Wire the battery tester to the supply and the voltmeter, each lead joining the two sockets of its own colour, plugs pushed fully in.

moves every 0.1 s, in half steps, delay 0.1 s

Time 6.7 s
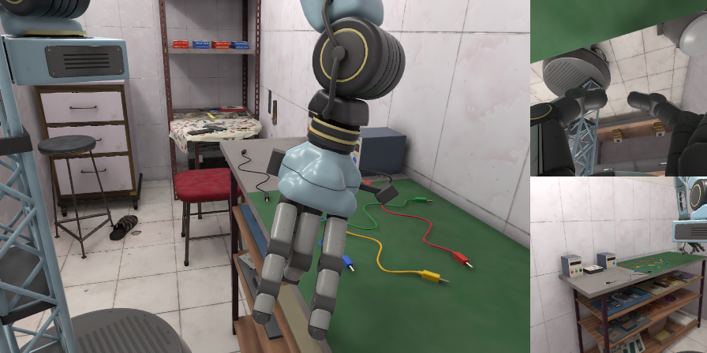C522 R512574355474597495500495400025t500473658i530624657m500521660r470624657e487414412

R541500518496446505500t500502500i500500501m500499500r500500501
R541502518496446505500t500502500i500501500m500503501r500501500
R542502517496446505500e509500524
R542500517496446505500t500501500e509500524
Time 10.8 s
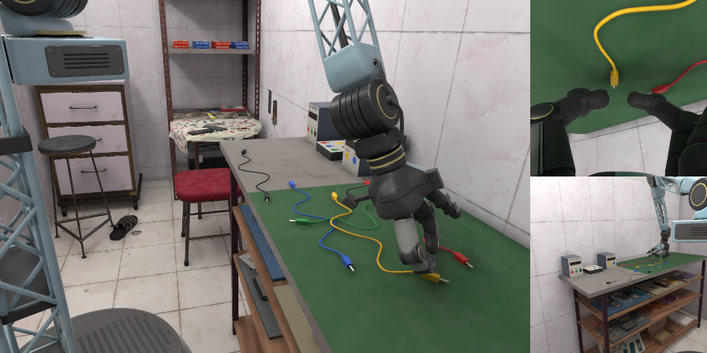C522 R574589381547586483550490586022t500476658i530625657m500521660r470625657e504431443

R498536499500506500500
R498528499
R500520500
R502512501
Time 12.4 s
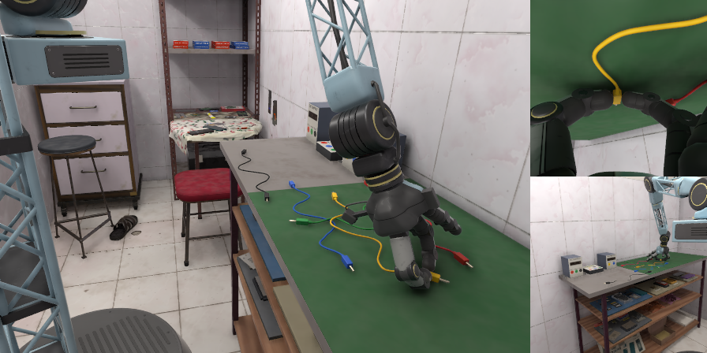C522 R574597381547586481554490584009t500481657i530625657m500513660r470625657e507439446

R502504504t500504499i500497503m500492496r500497503
R500496503t500509496i500493506m500484491r500493506
R500486503t500513493i500493506m500479486r500493506
R500474500t500513493i500493506m500479487r500492506
R500468500t500510495i500492506m500484491r500492506
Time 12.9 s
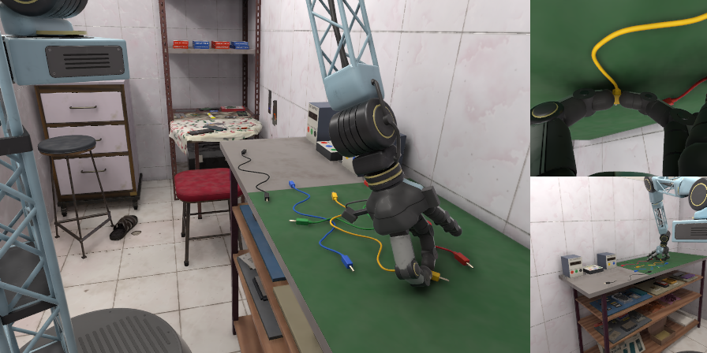C522 R574595381547586481554489584005t500482657i530620661m500511659r470619662e507437446

R500468500t500507497i500492506m500489494r500492506
R500468500t500506497i500492506m500491495r500492505
R498470499i500492505r500492505
R498474499m500490495r500492505
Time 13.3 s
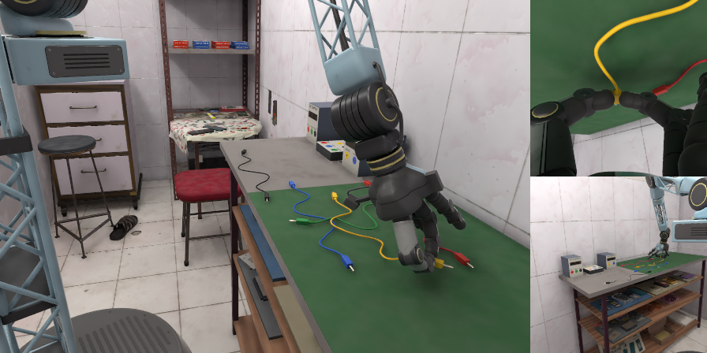C522 R575589381547586481554489584005t500482657i530611668m500511660r470610668e504431444

R500484500i500497502r500492505
Ri500495502
hold
hold
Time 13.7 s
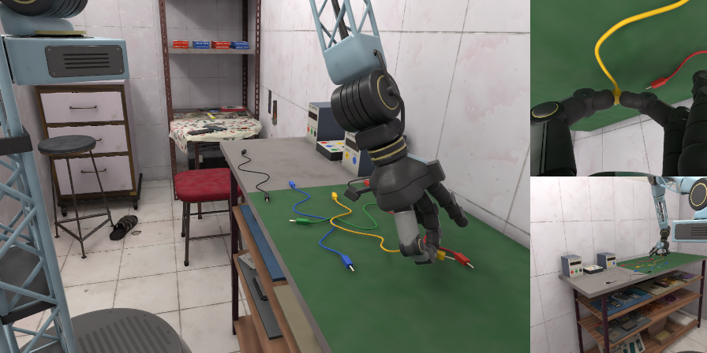C522 R574585381547586481554489584005t500483657i530605672m500511660r470601674e503428443

R498490506i500495502
R496482515i500494503
R490478540501498498500
R479482567501494498500
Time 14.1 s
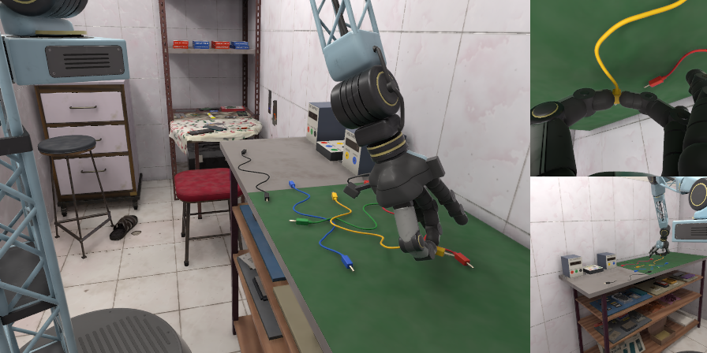C522 R574583382547586481553489584005t500483657i530598675m500511660r470599675e502426444

R472486594504486498500
R470490610505480496500m500489494
R468496616505476496500
R468500619507476498500t500508496m500487492
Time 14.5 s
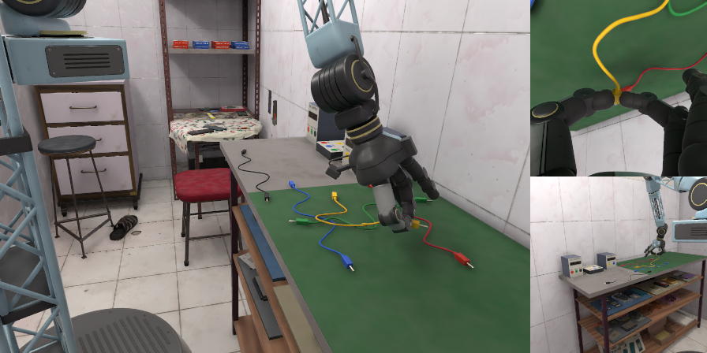C522 R568580401550586488545486588005t500483657i530595676m500511660r470599675e500421458

R467502620508474496500t500509495m500485490
R468504619508474496500t500510494m500483489
R470508620508474499500t500512494m500481488
R470508620508474499500t500513493m500479487
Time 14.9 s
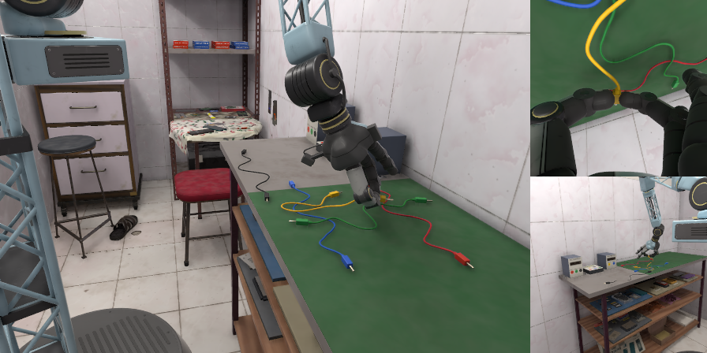C522 R561580427554584502527480594005t500483657i530595676m500511660r470599675e497418472

R470508620508474499500e489498547
R471508618510476500500e491500546
R473510620510476500500t500511494i500499500m500481488e492502541
R473512620510474500500t500512493m500480487
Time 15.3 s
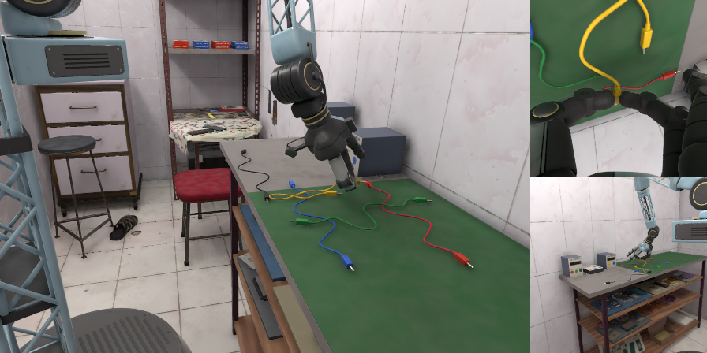C522 R554582454552583517509475596004t500483658i530595676m500510660r470599675e494418482

R473510620510474500500m500481488
R475510619510474500500t500509495m500484490r500499500
R480512620510474500500t500506497i500499501m500489494
R483512620509474502500t500507497i500499500m500488493r500499500
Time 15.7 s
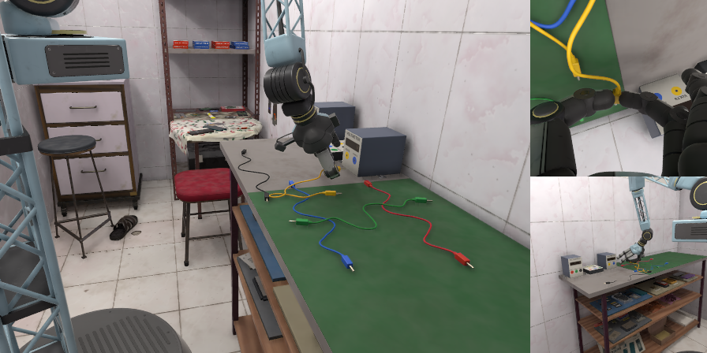C522 R548584477549582530493469595004t500483658i530594676m500511660r470599675e492418491

R487510610507480500500t500506497m500489494r500498501
R494508598504484501500m500490494r500497501
R508508576504490501500i500502500
R519506554
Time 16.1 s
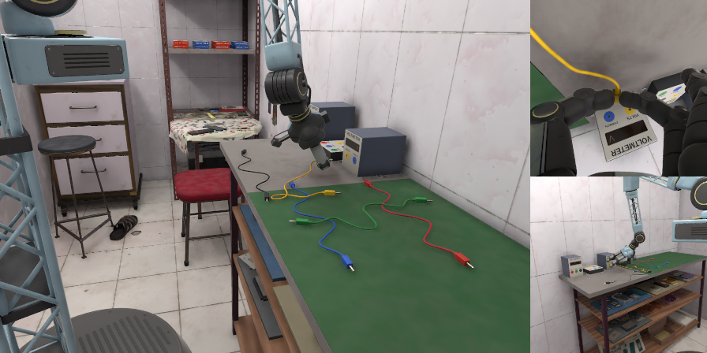C522 R544586505542580543477464590005t500483658i530592677m500511660r470597676e490420499

R524502528i500501500m500489493r500499500
R519498512m500490494
R512498501
R504500498500498500500
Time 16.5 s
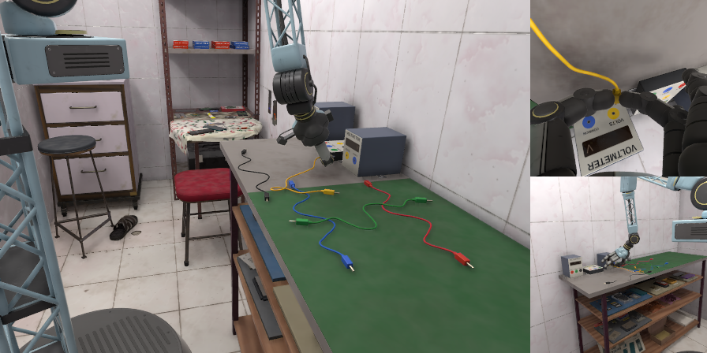C522 R548587513541580545475463589005t500483658i530594677m500511660r470594676e490421501

hold
hold
hold
R504500501
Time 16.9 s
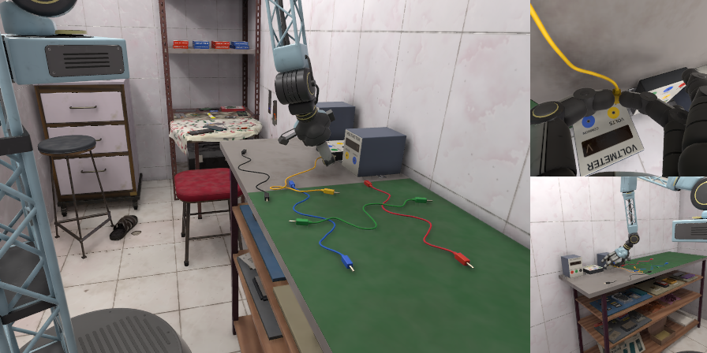C522 R548587513540580545474463589005t500483658i530594677m500511660r470594676e490421500

R510500503
R522498501
R530498503
R532498504
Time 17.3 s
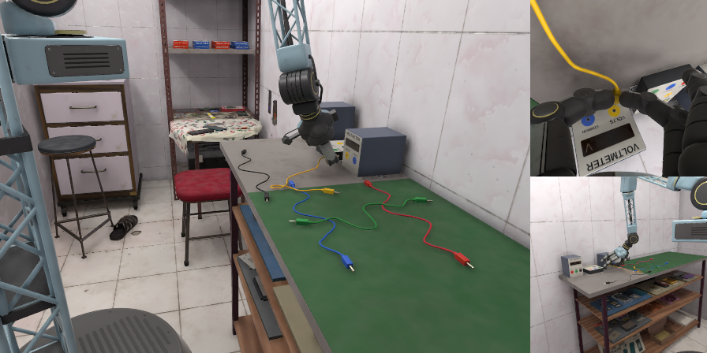C522 R552587513540580545475463589005t500483658i530594677m500511660r470594676e491422500

R529500504
R522500504
R516500505
R510500503
